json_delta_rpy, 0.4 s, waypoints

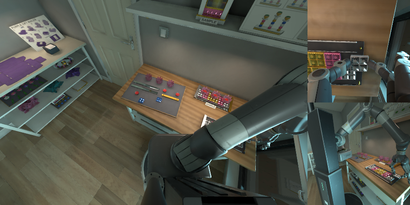R 194 -535 52, 0 0 -100, -49 -87 -1, 42, tips 0 -32 175, 30 103 174, 0 33 177, -30 94 176. Camera 8 157 824, 53 0 -85, 1 -100 0

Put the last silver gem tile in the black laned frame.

{"arm": {"position": {"x": 0.7, "y": 0.7, "z": -17.9}, "rotation": {"roll": 0.0, "pitch": 0.5, "yaw": 0.6}, "grip": 0.18, "thumb": {"thumb_x": 0.0, "thumb_y": 10.5, "thumb_z": -2.8}, "index": {"index_x": 0.0, "index_y": 6.1, "index_z": -4.0}, "middle": {"middle_x": 0.0, "middle_y": -18.0, "middle_z": -4.7}, "ring": {"ring_x": 0.0, "ring_y": 0.1, "ring_z": -0.1}}}
